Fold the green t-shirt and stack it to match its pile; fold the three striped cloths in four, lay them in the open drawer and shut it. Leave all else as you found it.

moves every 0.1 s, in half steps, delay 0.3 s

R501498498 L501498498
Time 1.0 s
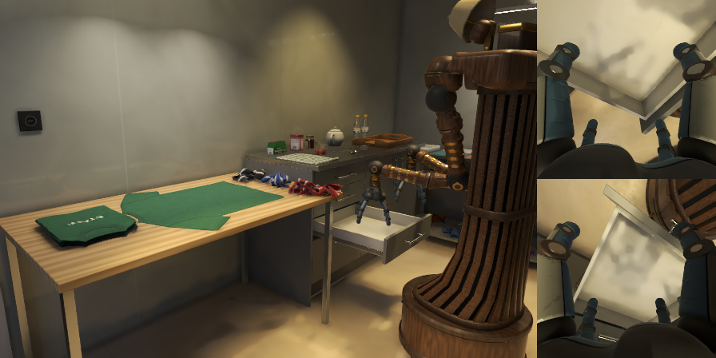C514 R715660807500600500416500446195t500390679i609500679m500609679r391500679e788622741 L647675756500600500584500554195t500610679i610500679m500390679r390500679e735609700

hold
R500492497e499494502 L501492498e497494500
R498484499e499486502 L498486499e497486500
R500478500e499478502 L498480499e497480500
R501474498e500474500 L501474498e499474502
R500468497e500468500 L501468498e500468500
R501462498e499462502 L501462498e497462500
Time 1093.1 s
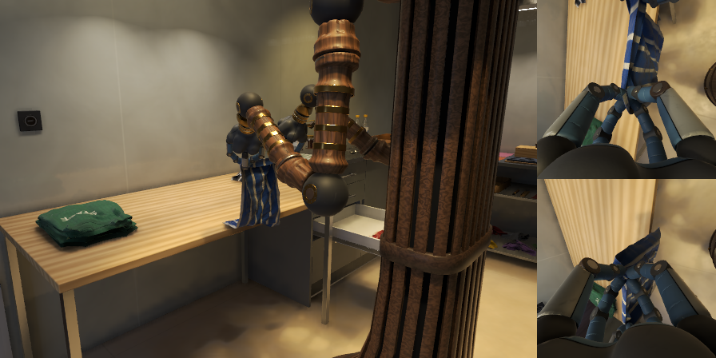C514 R511567623461584539493539408011t500484674i512501672m499515673r486497673e623565573 L478567590490575566599509505002t500513676i509499672m498492672r490505674e534563465

hold
hold
hold
hold
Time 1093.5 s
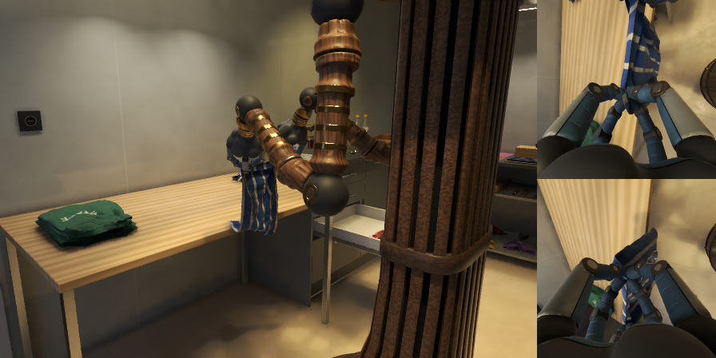C514 R511569623462585537494537407011t500484674i512501672m499515673r486497673e623565573 L479569589491576565600508505002t500513676i509500672m498492672r490505674e534563465

hold
hold
L501500498
hold
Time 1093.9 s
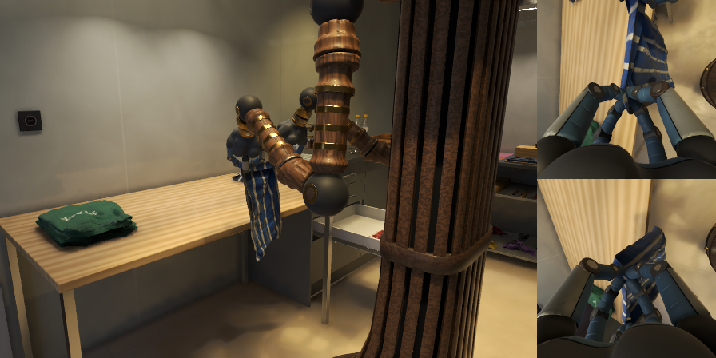C514 R511569623462585537494537407011t500484674i512501672m499515673r486497673e623565573 L479569589491576565600508505002t500513676i509500672m498492672r490505674e534563465

hold
L503498500
hold
hold
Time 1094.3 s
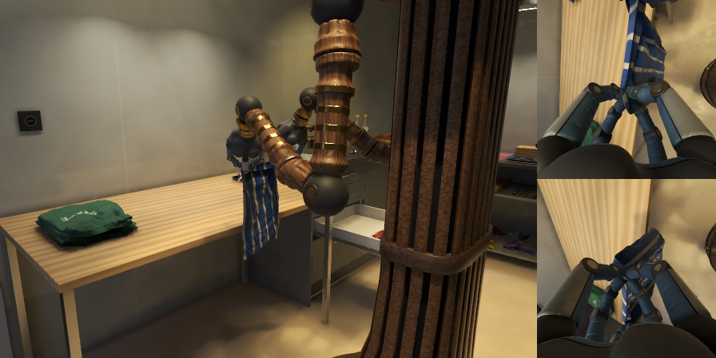C514 R511569623462585537494537407011t500484674i512501672m499515673r486497673e623565573 L478569589491576565600508504002t500513676i509500672m498492672r490505674e534563465

hold
hold
hold
hold
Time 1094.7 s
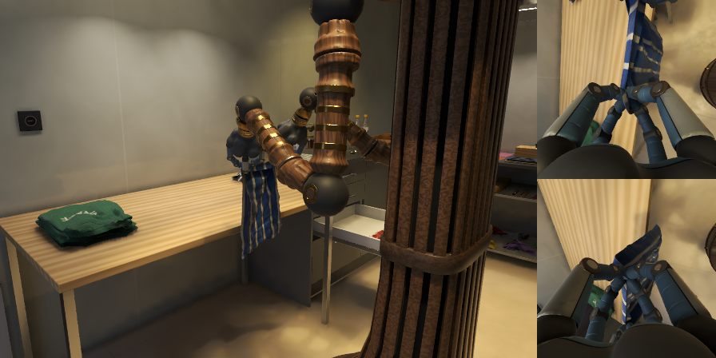C514 R511569623462585537494537407011t500484674i512501672m499515673r486497673e623565573 L478569589491576565600508505002t500513676i509500672m498492672r490505674e534563465

hold
hold
hold
hold
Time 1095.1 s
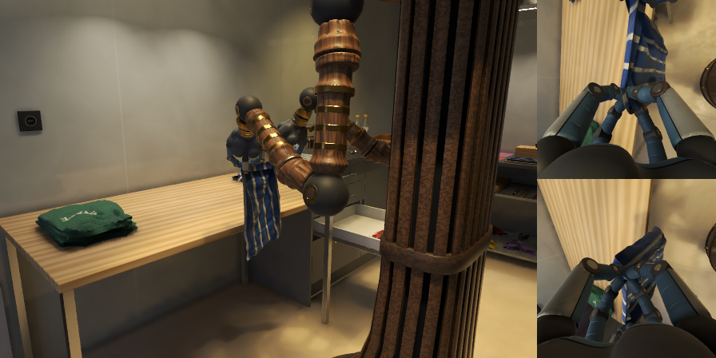C514 R511569623462585537494537407011t500484674i512501672m499515673r486497673e623565573 L478569589491576565600508505002t500513676i509500672m498492672r490505674e534563465

hold
hold
hold
hold
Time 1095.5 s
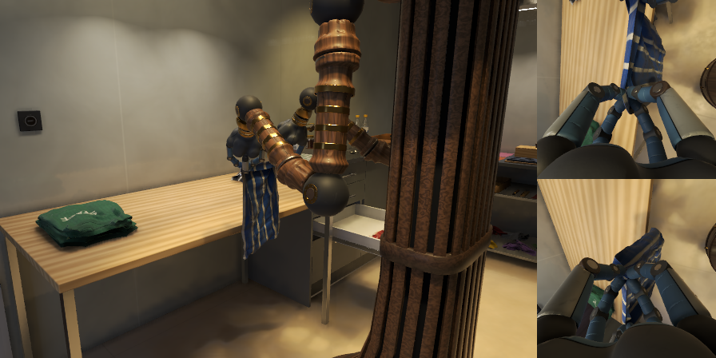C514 R511569623462585537494537407011t500484674i512501672m499515673r486497673e623565573 L478569589491576565600508505002t500513676i509500672m498492672r490505674e534563465

hold
hold
hold
hold
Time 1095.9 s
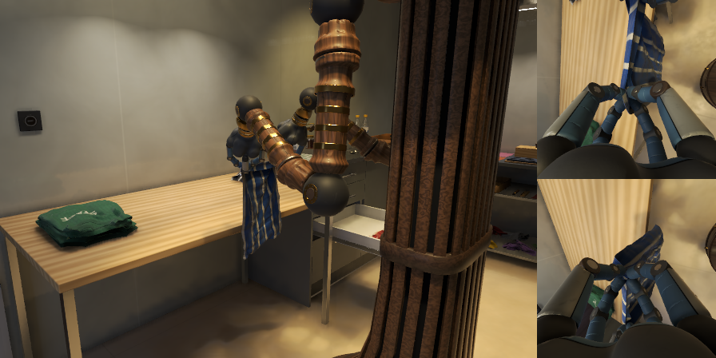C514 R511569623462585537494537407011t500484674i512501672m499515673r486497673e623565573 L478569589491576565600508504002t500513676i509500672m498492672r490505674e534563465

hold
hold
hold
hold
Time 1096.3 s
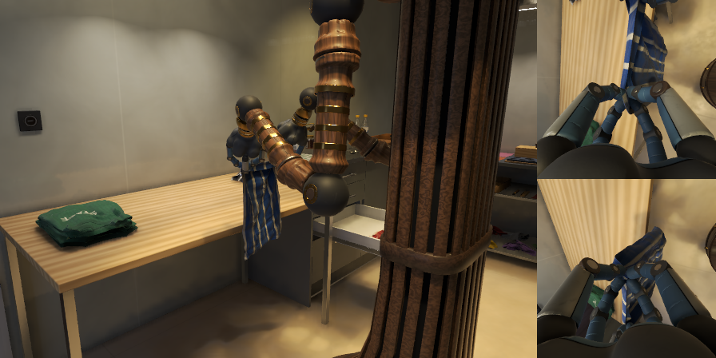C514 R511569623462585537494537407011t500484674i512501672m499515673r486497673e623565573 L478569589491576565600508504002t500513676i509500672m498492672r490505674e534563465

hold
hold
hold
hold
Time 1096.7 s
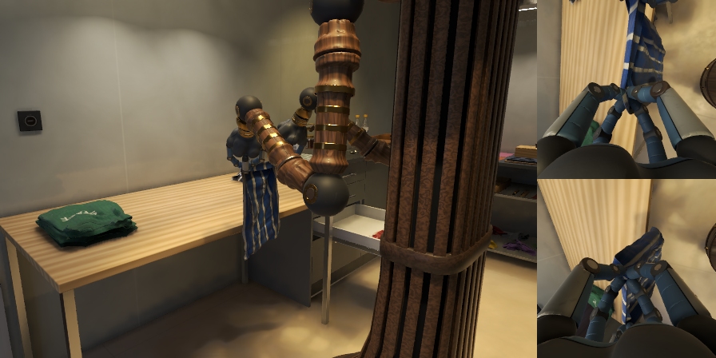C514 R511569623462585537494537407011t500484674i512501672m499515673r486497673e623565573 L478569589491576565600508504002t500513676i509500672m498492672r490505674e534563465

hold
hold
hold
hold
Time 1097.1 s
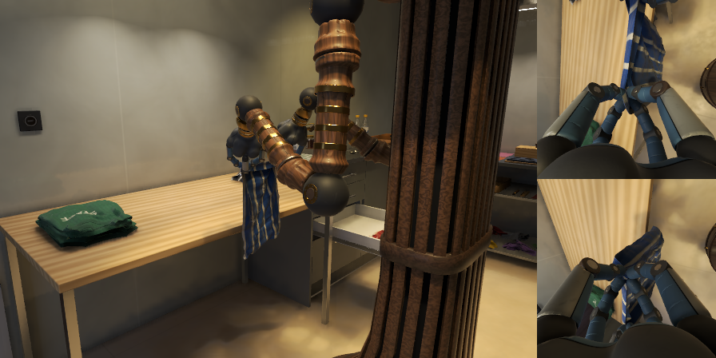C514 R511569623462585537494537407011t500484674i512501672m499515673r486497673e623565573 L478569589491576565600508505002t500513676i509500672m498492672r490505674e534563465

hold
R491508513500500497500 L489508512498502499500
R477518525498500496500 L474518526497502498500
R470522532495500497500 L468522531495500497500
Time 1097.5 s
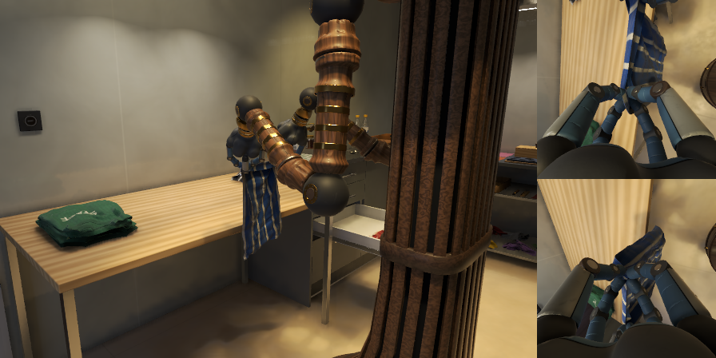C514 R511569623462585537494537407011t500484674i512501672m499515673r486497673e623565573 L478569589491576565600508504002t500513676i509500672m498492672r490505674e534563465

R471522531495500497500 L471520531495500497500
R473518528498500496500 L473520528495500497500
R473518528498500496500 L474520526497500498500
R473518528497500498500 L473518528497502498500
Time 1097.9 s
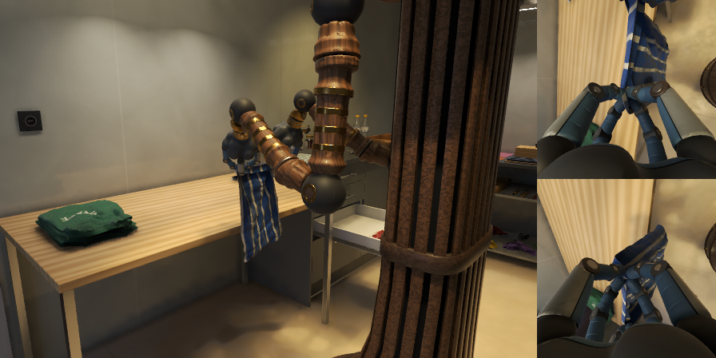C514 R506573627464586535494536407011t500484674i512501672m499515673r486497673e617565575 L474573594493577563600506503002t500513676i509500672m498492672r490505674e534564474

R472518529497500498500 L470518528497500498500
R472520529497500498500 L470520528495500497500
R472520529497500498500 L472520529495500497500
R472518529497500498500 L472518529497500498500
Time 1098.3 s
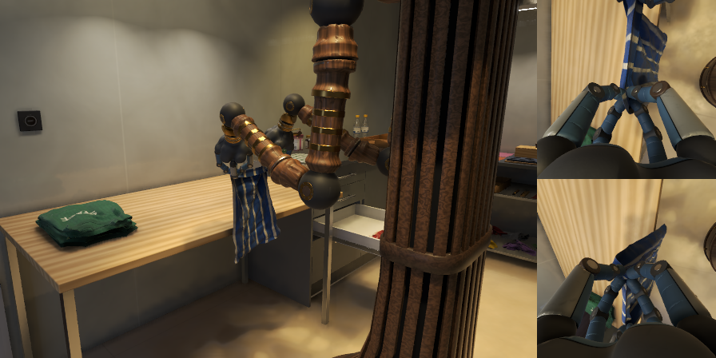C514 R500578634467588533495533406011t500484674i512501672m499515673r486497673e609564578 L467578601496579561600503502002t500513676i509499672m498492672r490505674e533565487

R472518529496500495500 L470518528498502496500
R471518531 L469516530498502496500
R471518531497500498500 L469516530498500496500e494486567
R471516531497500498500 L469518530498500496500
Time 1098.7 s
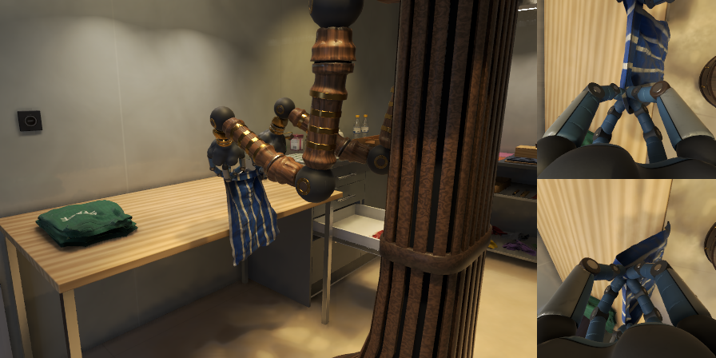C514 R493583641469590530496530405011t500484674i512501672m499515673r486497673e601562581 L460583607499581559600500501002t500513676i509499672m498492672r490505674e532564500

R471516531497500498500 L472518532498502496500
R472518529497500498500 L470516528498500496500
R472516529497500498500 L470516528498500496500
R469516530498498496500 L469518530498502496500
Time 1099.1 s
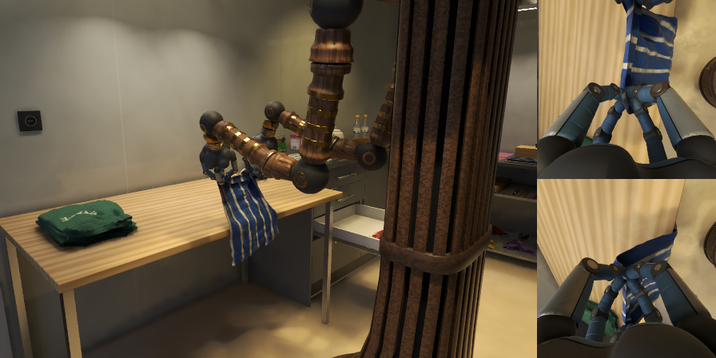C514 R486587648472592528497528404011t500484674i512501672m499515673r486497673e593559585 L453587614503582558600496500002t500513675i509499672m498492672r490505674e530561513

R473514528498498496500 L470516528498502496500
R484508516498500499500 L484508516
hold
R504496498
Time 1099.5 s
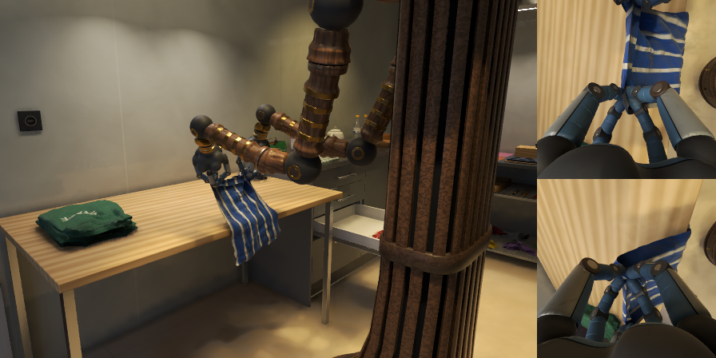C514 R479591654474593525498525403011t500484674i512501672m499515673r486497673e584556589 L447591620507582556600492499002t500513675i509499672m498492672r490505674e526557525

hold
hold
hold
R499500502 L499500502
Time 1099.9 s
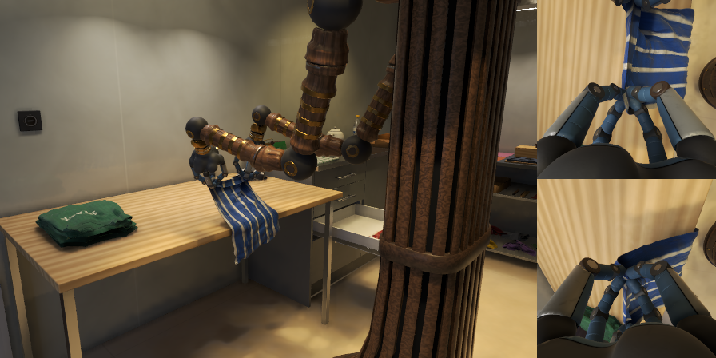C514 R476593657476594524498524403011t500484674i512501672m499515673r486497673e582555591 L443593623509583556600491498002t500513675i509499672m498492672r490505674e524555529

hold
L501498498
hold
hold
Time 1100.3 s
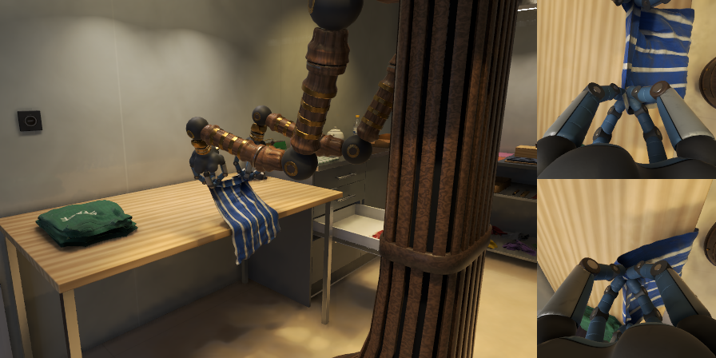C514 R476593657475594524498524403011t500484674i512501672m499515673r486497673e582555591 L444593623508583556600491498002t500513675i509499672m498492672r490505674e524555529

hold
L501500498
B504500500
B512500500
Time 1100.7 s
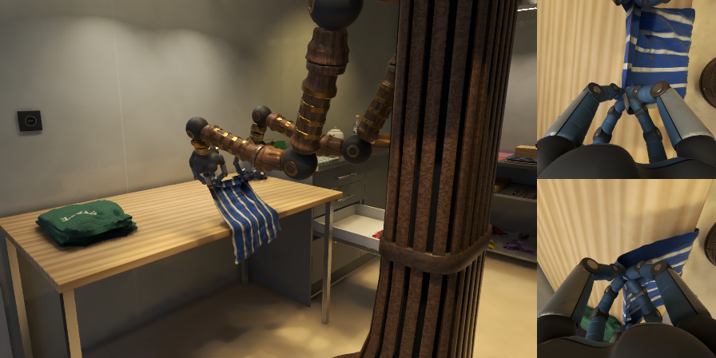C514 R476593657475594524498524403011t500484674i512501672m499515673r486497673e582555591 L443593623508583556600491498002t500513675i509499672m498492672r490505674e524555529

B521500500
B529501500
B536501500
B540500500
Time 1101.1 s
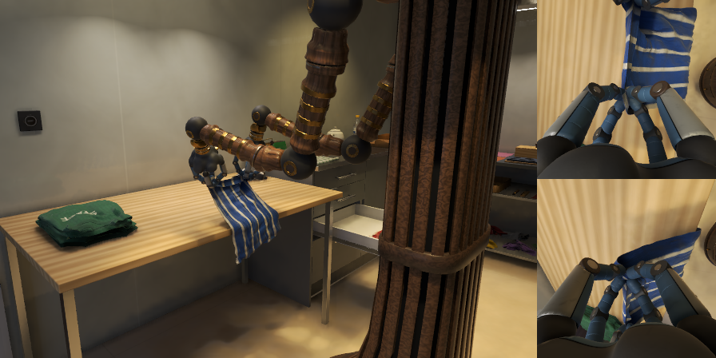C514 R475593658475594524498525403011t500484674i512501672m499515673r486497673e580555592 L442593624508582556600491498002t500513675i509499672m498492672r490505674e522555530

B542500500
B541501499
B538501499
B534500500
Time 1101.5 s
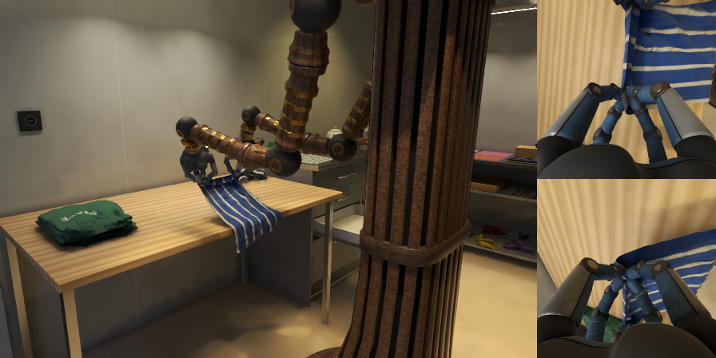C514 R463593669475594524498524403011t500484674i512501672m499515673r486497673e569555603 L430594636509583556600491498002t500513675i509499672m498492672r490505674e511555541

B528500500
B520500500
B510500500
hold
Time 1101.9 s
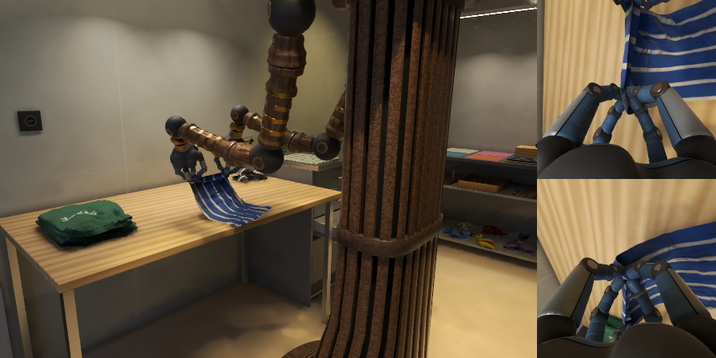C514 R451593681475594524498524403011t500484674i512501672m499515673r486497673e557555615 L418594648509583556600491498002t500513675i509499672m498492672r490505674e499555552

hold
hold
hold
hold
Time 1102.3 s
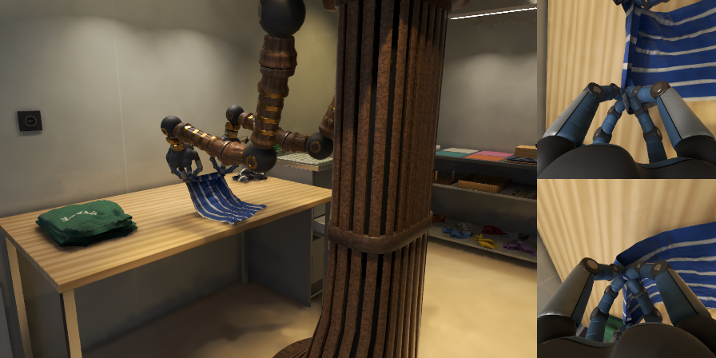C514 R447593685476594524498524403011t500484674i512501672m499515673r486497673e553555618 L414594652509583556600491498002t500513675i509499672m498492672r490505674e495555556

hold
hold
hold
hold
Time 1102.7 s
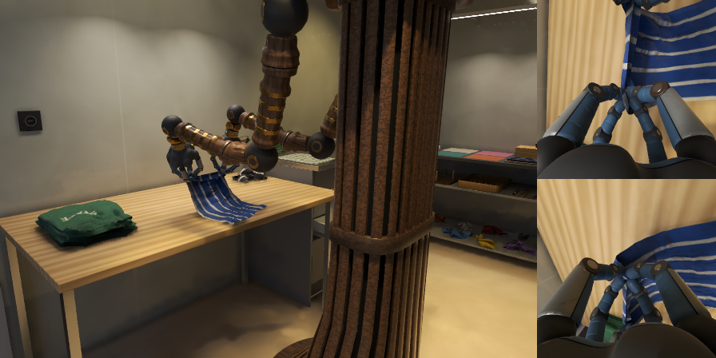C514 R447593685475594524498524403011t500484674i512501672m499515673r486497673e552555618 L414593651509583556600491498002t500513675i509499672m498492672r490505674e495555556

hold
hold
R490510510497500498500 L490510510500500497500
R481520521496500495500 L481520521496502495500
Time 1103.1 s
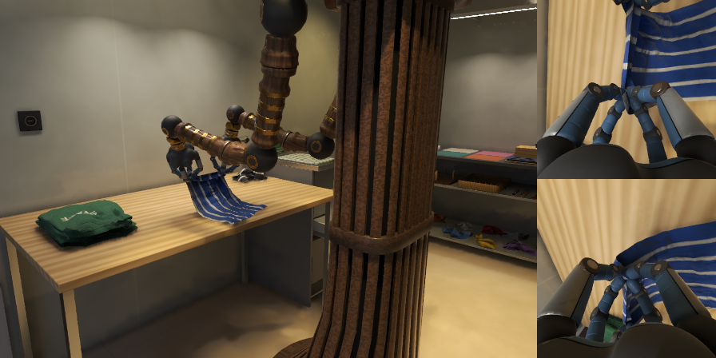C514 R447593685475594524498524403011t500484674i512501672m499515673r486497673e553555618 L414593651509583556600491498002t500513675i509499672m498492672r490505674e495555556

R478524524496500495500 L478524524496502495500
R479524522495500497500 L478524521496502495500
R481524521495500497500 L479522519496502495500
R479522519496500495500 L481520521496500495500
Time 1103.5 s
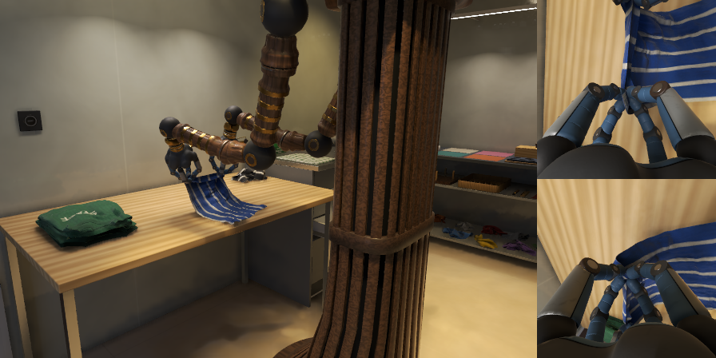C514 R445596687477595523499523403011t500484674i512501672m499515673r486497673e549553620 L412596653511583555599489497002t500513675i509499672m498492672r490505674e492553560

R478522521496500495500 L479522519496500495500
R479522522495500497500 L478522521496502495500
R479524522495500497500 L477522523496502495500i470501476
R481522521495500497500 L481520521496500495500
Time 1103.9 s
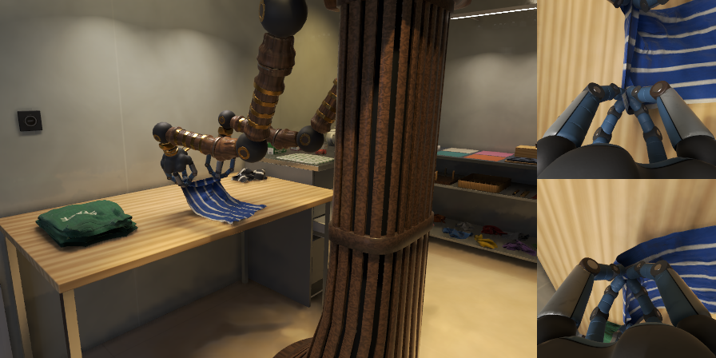C514 R440602692481596519499519402011t500484674i512501672m499515673r486498673e542548625 L407602659515584552599484496002t500513675i509499672m498492672r490505674e486548568

R489510512 L490510510
R500500503500500500500
R505496496
hold
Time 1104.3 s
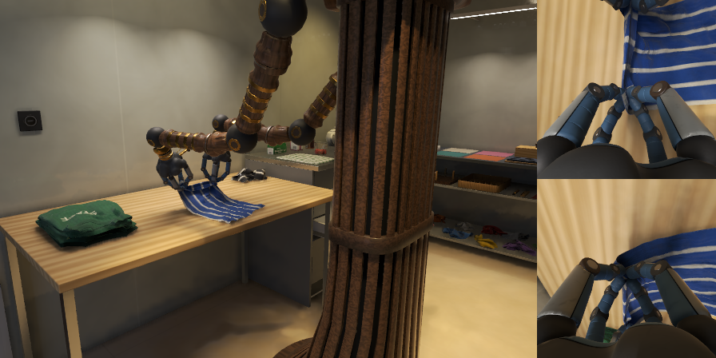C514 R435607697484598515500515401011t500484674i512501672m499515673r486498673e534542631 L402607663520584550598479495002t500513675i509499672m499492672r490505674e477541574

hold
L500500500
R507494497500498500500 L506494495502504501500
R515480489 L518480486502508504500
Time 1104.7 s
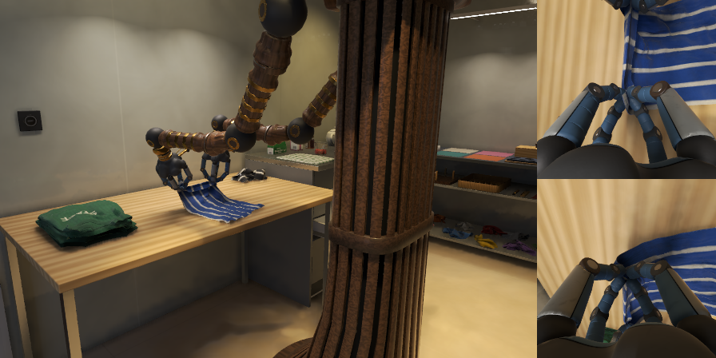C514 R434608697485598515500515401011t500484674i512501672m499515673r486498673e534541631 L402608664520584550598479496002t500513675i509499672m499492672r490505674e477541574

R524472480500498500500 L528470478504510508500
R525468479500496500500 L530468475505510506500
R524470480500496500500 L527472475505510506500
R520472482500496500500 L527472480505512506500
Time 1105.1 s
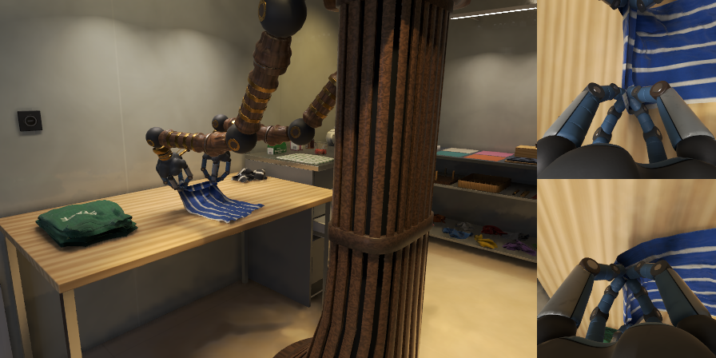C514 R435606696485598514501515401011t500484674i512501672m499515673r486498673e535543630 L403606663520584550598481493002t500513675i509499672m499492672r490505674e479542573

R521474481 L525474479505512506500
R521472481498496499500 L528472478505512506500
R523476482 L527476475505514506500
R523482482500496497500 L526482477507518507500
